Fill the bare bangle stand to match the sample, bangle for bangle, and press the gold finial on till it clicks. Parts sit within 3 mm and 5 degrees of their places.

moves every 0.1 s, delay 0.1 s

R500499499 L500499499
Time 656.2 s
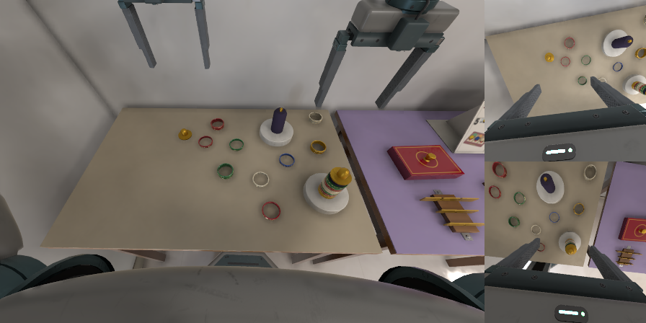C555 R561567335500600500600500497128e637514301 L461561365500600500600500497128e389508323

B500500497
B499500487
B498499475
L501499498 B498499462
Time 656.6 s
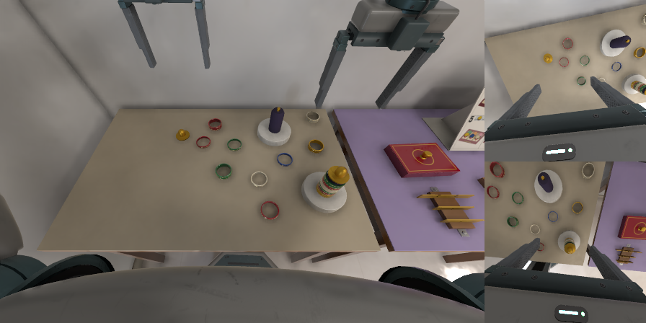C555 R562567335500600500600500497128e637514302 L461561365500600500600500497128e388508322

B497499452
B496499442
B496499434
B496499428
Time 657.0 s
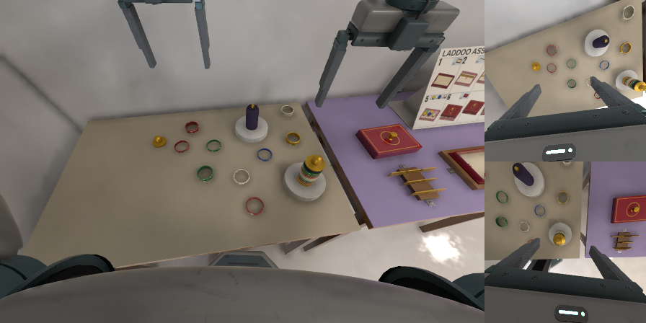C555 R562567335500600500600500497128e635514304 L461561365500600500600500497128e386508320

B495499424
B495498423
B496499424
B496499427
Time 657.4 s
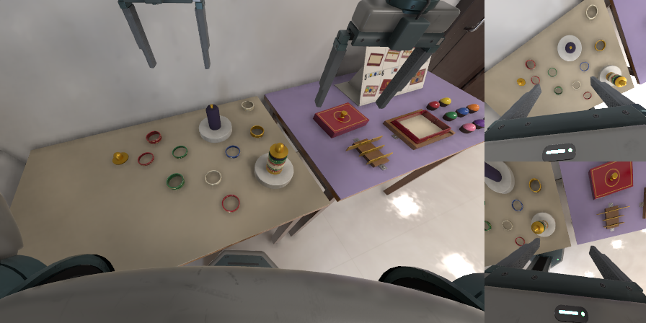C555 R561567335500600500600500497128e635514304 L461561365500600500600500497128e386508320

B496499432
B496498440
B497499449
B497499459
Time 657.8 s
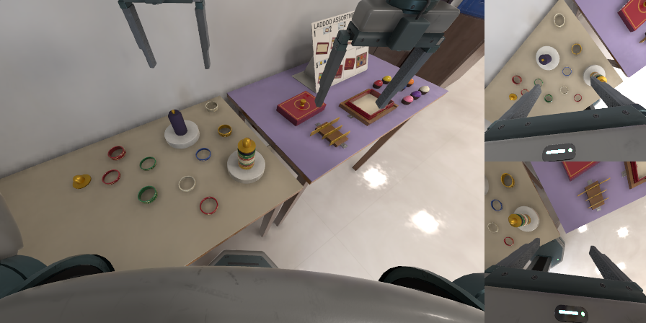C555 R561567335500600500600500497128e636514303 L461561365500600500600500497128e387508321

R498499499 B498500471
B499500484
hold
hold
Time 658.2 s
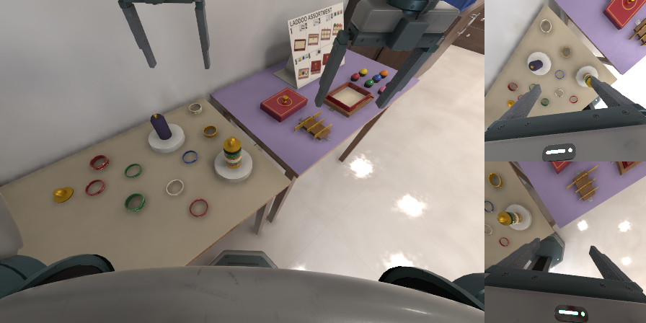C555 R561567335500600500600500497128e637514301 L461561365500600500600500497128e389508323

hold
hold
hold
L501509502500498500460
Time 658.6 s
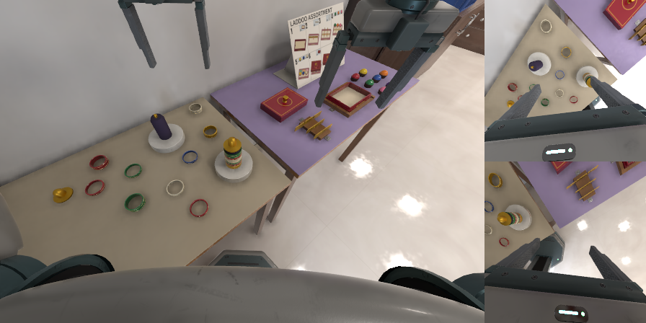C555 R561567335500600500600500497128e638514301 L461561365500600500600500497128e389508323

L501521506500496500500
L503540513500493500500
L504554518500489500500
L505564521500485500500e507529516
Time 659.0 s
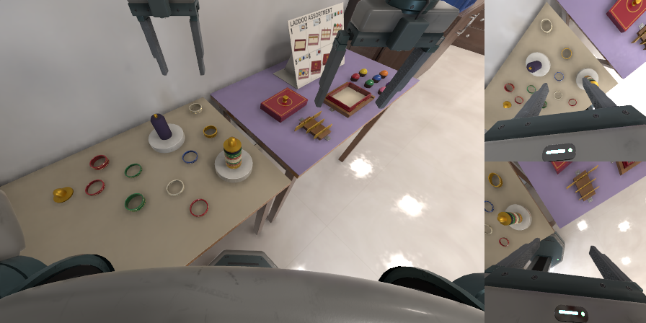C555 R561567335500600500600500497128e637514301 L462568368500600500600500502088e389511325

L505568522501482500500
L506570522501480500500
L506571522501479500500
L506571523501478500500
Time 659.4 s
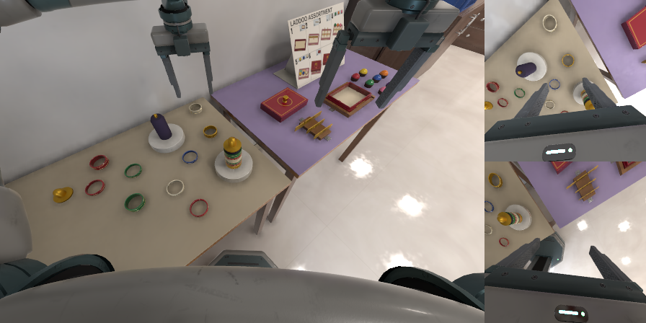C555 R561567335500600500600500497128e637514301 L464590375500600499598501521088e392520329

L505571523501477500500e516537517
L505572520501478500500e515538515
L503571516501479500500e514537513
L502564510501481499500e511533510
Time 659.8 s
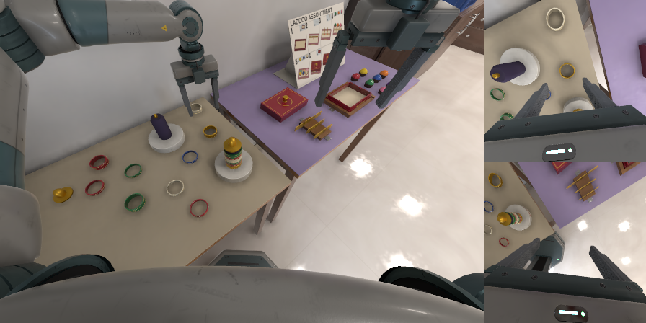C555 R561567335500600500600500497128e637514300 L466613382499600499589501545088e396532335

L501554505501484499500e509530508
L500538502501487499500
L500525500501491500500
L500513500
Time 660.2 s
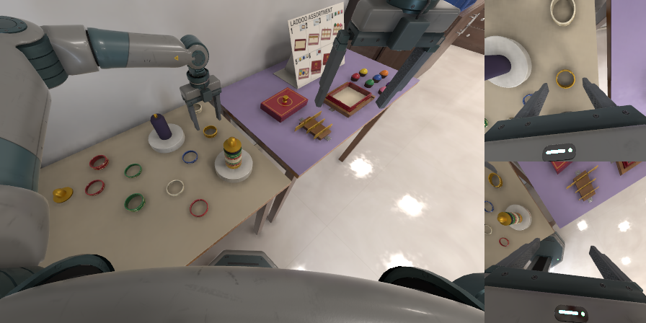C555 R561567335500600500600500497128e637514300 L466630385500600499580500560088e398541337

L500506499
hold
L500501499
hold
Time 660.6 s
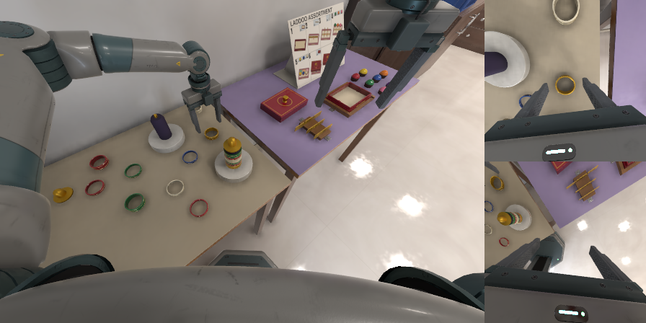C555 R561567335500600500600500497128e637514300 L466633385500600500578500562088e399543338

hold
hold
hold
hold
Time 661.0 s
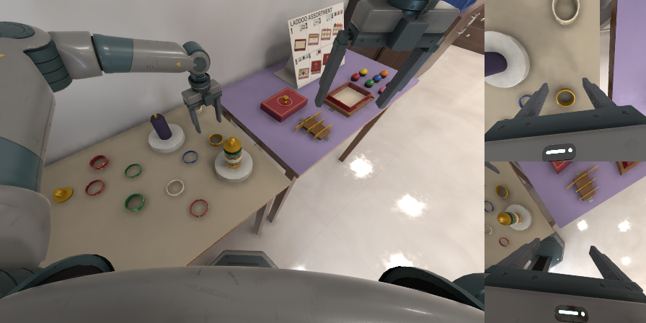C555 R561567335500600500600500497128e637514300 L466633385500600500578500562088e399543338

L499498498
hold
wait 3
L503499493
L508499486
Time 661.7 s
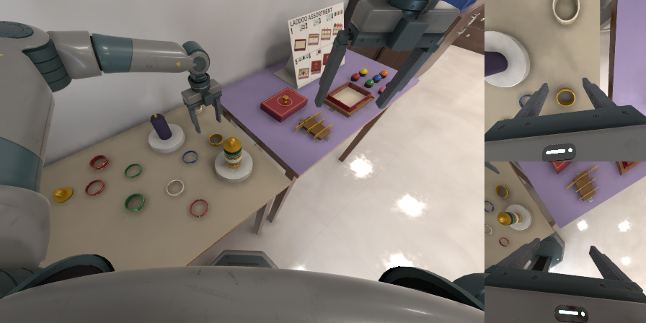C555 R561567335500600500600500497128e637514300 L466633385500600500578500562088e399543337

L514499476
L518502470
L517511470
L514521475
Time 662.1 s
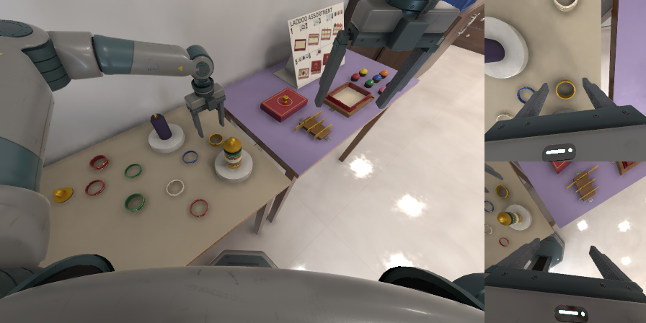C555 R561567335500600500600500497128e637514300 L471633378500600500578500562088e399543338

L508525484
L504524491
L501517497
L500511498
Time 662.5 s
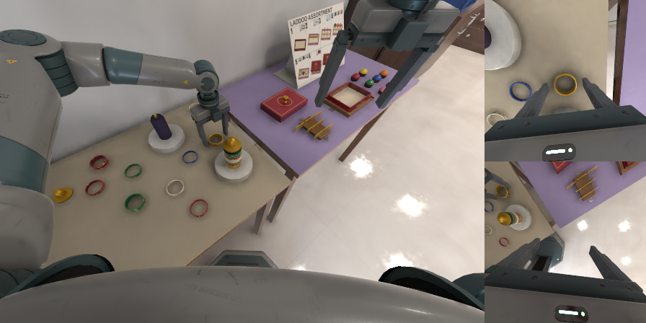C555 R561567335500600500600500497128e637514300 L473641373499600500578500562088e400546338

hold
hold
hold
L499500499500500499460
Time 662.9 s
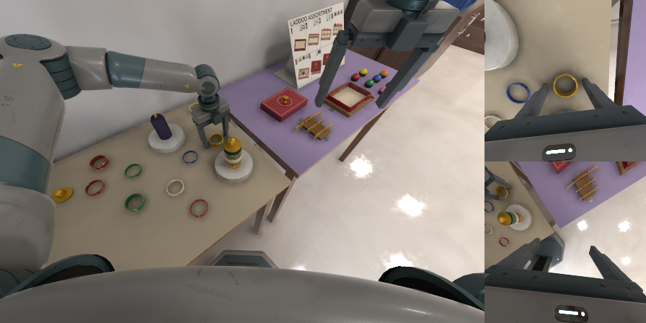C555 R561567335500600500600500497128e637514300 L473643373500600500578500562088e400548338

L499499499500500499460
L499499499500500500470
hold
hold
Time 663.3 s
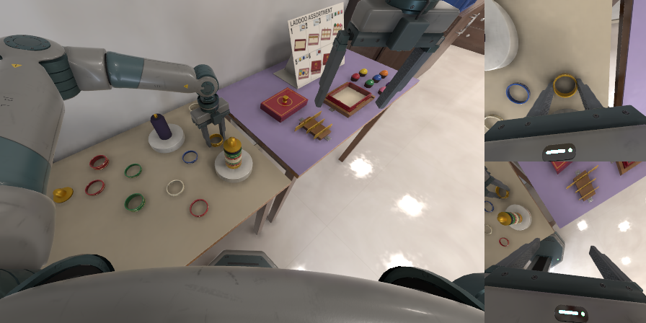C555 R561567335500600500600500497128e637514300 L473643373500600500578500562058e400548338

hold
L500490499
L499478499
L495461500e493478496
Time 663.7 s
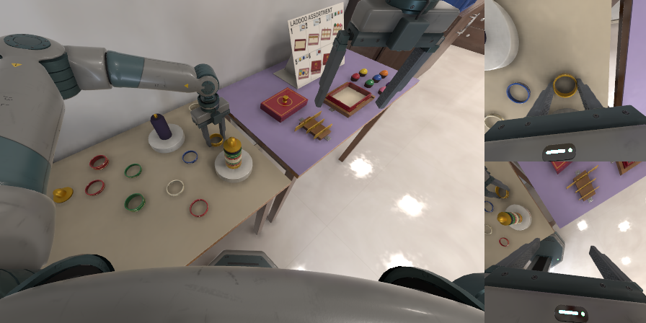C555 R561567335500600500600500497128e637514300 L473642372500600500578500562058e400548338

L489448500e489469493
L480441500e481465488
L470439500
L462440500
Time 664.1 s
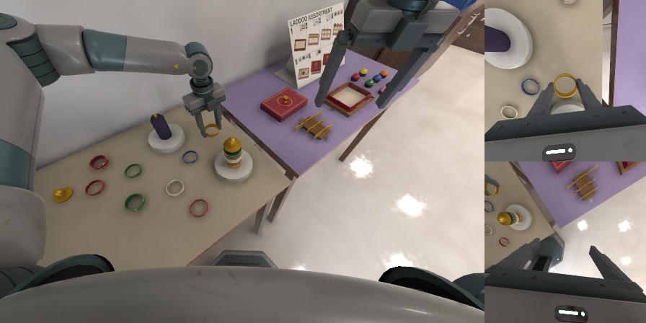C555 R561567335500600500600500497128e637514300 L469626373500600500578500562058e397539336

L457442501
L454445501
L450449501
L444458501e465484472
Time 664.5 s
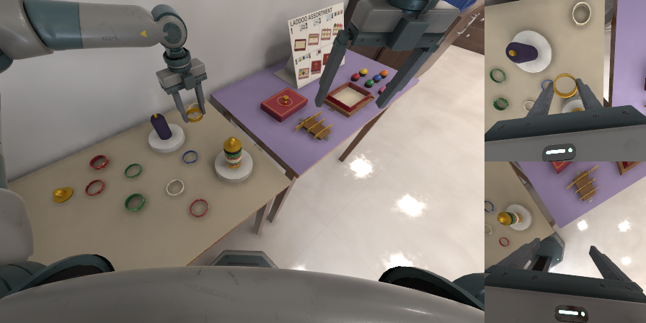C555 R561567335500600500600500497128e638514300 L456608374500600500578500562058e386530329

L438468501e464490471
L434481502e463498470
L434492502e465504471
L443504502
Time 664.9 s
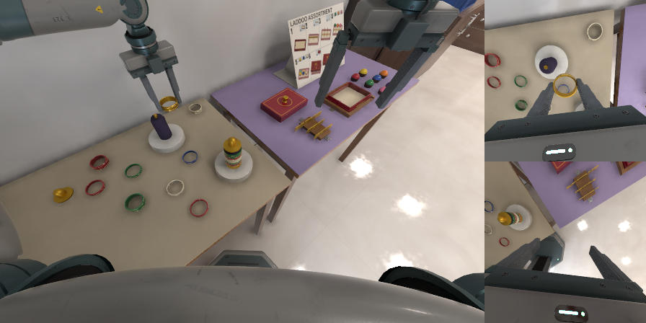C555 R561567335500600500600500497128e638514301 L437598375500600500578500562058e374526320

L455512501
L473515500
L487514499
L496509499
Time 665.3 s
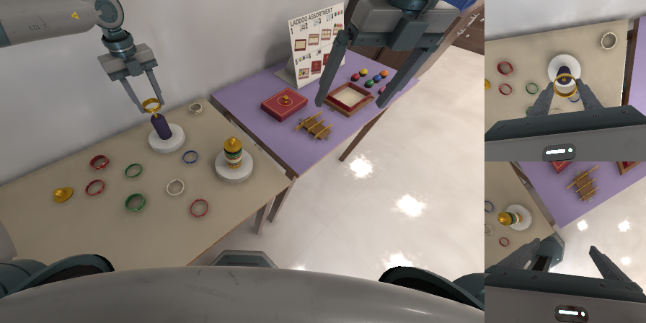C555 R561567335500600500600500497128e638514301 L423602375500600500578500562058e366529313

L499505499
hold
hold
hold
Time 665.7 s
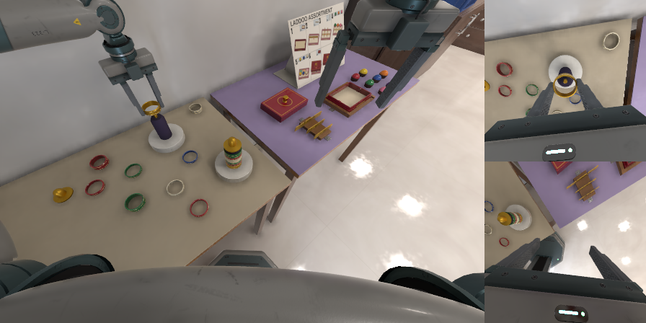C555 R561567335500600500600500497128e638514301 L422604375500600500578500562058e365531312

hold
L501505499
L501512499
L501522499
L500530499
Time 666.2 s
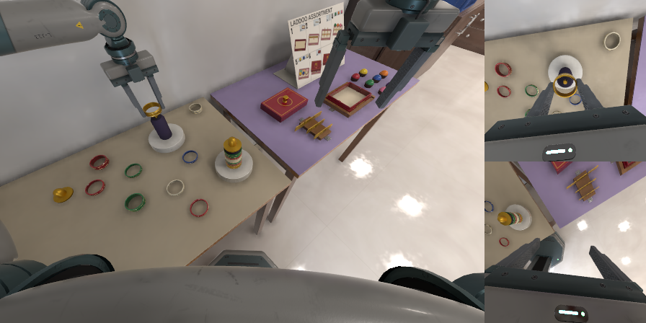C555 R561567335500600500600500497128e638514301 L423606375500600500578500562058e365531313

L500537499
L500540499e501516504
L500541499
L500541499
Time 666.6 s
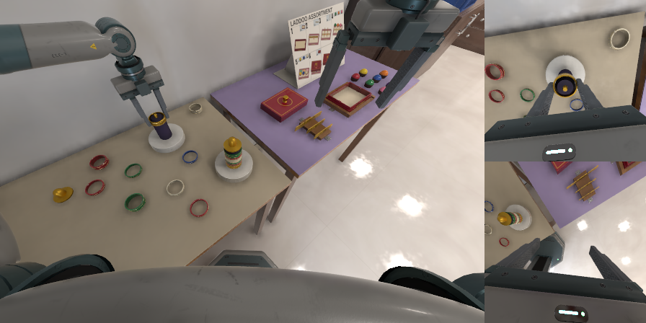C555 R561567335500600500600500497128e638514301 L423618375500600500578500562058e365536314

L500539499
L501536499
L501530499
L501523498
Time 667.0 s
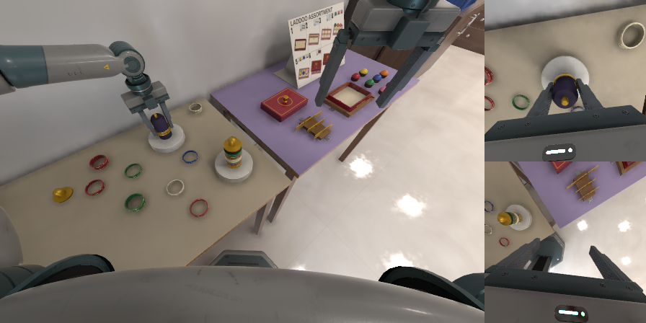C555 R561566335500600500600500497128e638514300 L423630375500600500578500562058e366542315

L500514499
L500508499500500500530
hold
L500501499
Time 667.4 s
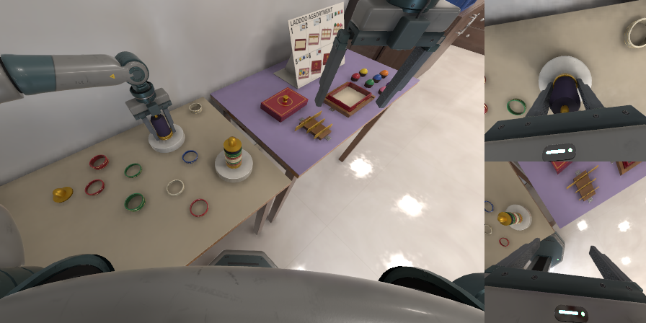C555 R561566335500600500600500497128e638514301 L423636375500600500578500562076e366545316

hold
hold
hold
L500489499
L500478499
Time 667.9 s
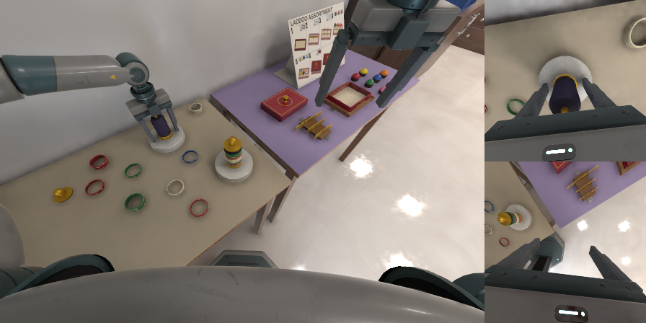C555 R561566335500600500600500497128e638514301 L423636375500600500578500562088e366545316

L501459499
L500445498e498474495
L500435498e498471494
L497432495e497470492
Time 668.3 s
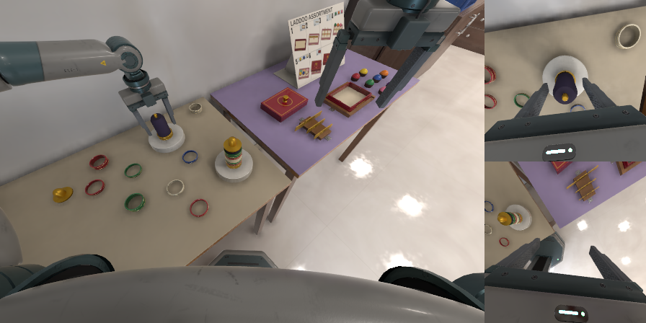C555 R561566335500600500600500497128e638514300 L423624375500600500578500562088e365541315

L489439487500500500500e490475484
L479450476e481480474
L468467464
L460483454
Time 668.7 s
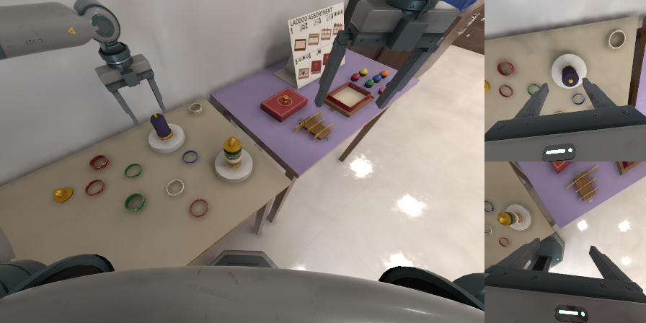C555 R561567335500600500600500497128e637514300 L419605371500600501578500562088e362532309

L455497449
L453507447
L454516447
L455522448
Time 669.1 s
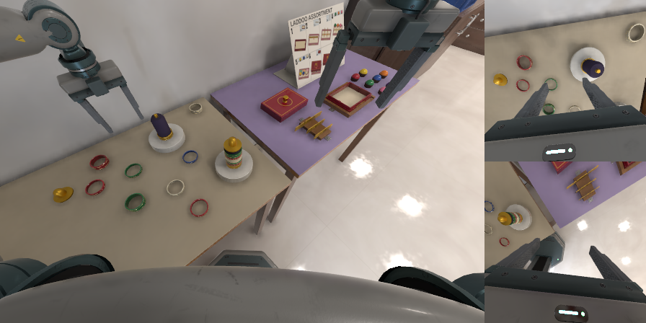C555 R561567335500600500600500497128e638514301 L405604356500600501578499562088e350534293

L456527449
L457529450
L457530450
L457530450
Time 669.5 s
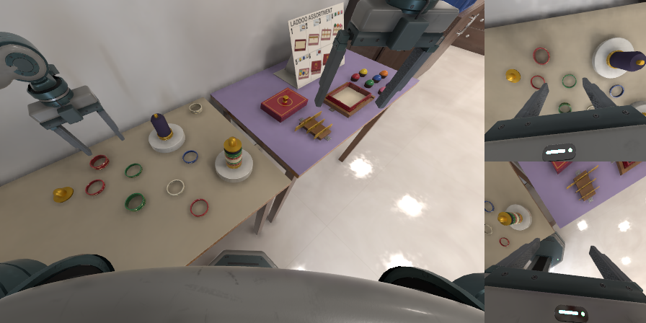C555 R561567335500600500600500497128e638514301 L390613340500600501578499562088e340542274

L458531451
L461532453
L469534462
L477533473
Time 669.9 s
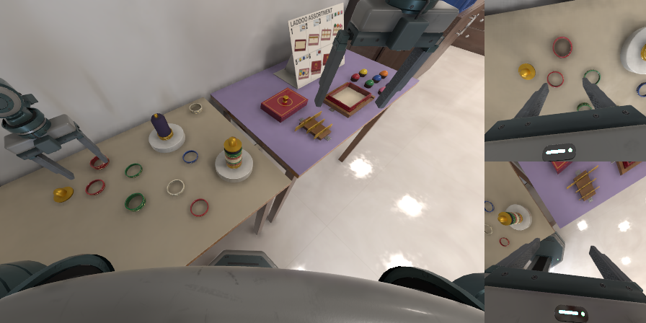C555 R561567335500600500600500497128e638514301 L377623325500600500578499562088e335550253

L487527484
L494519492
L498511496
L500506498
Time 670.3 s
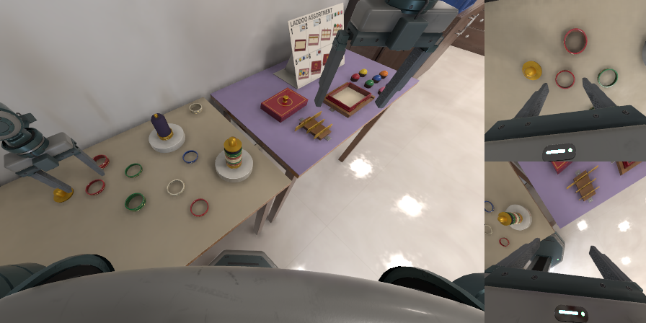C555 R561567335500600500600500497128e638514301 L372632320500600500578500562088e334553245

L501502499
hold
hold
hold
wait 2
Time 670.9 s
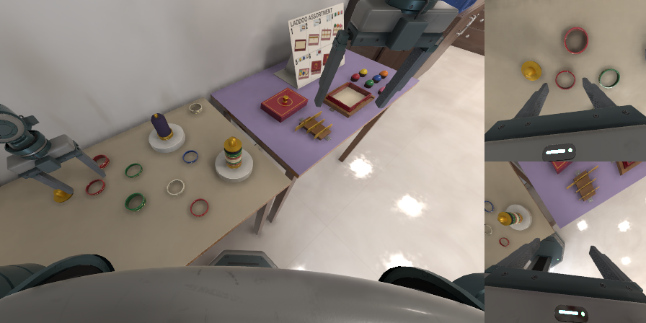C555 R561567335500600500600500497128e638514301 L372633320500600500578500562088e334553245

hold
L502498500
hold
hold
L501499499
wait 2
L500508499
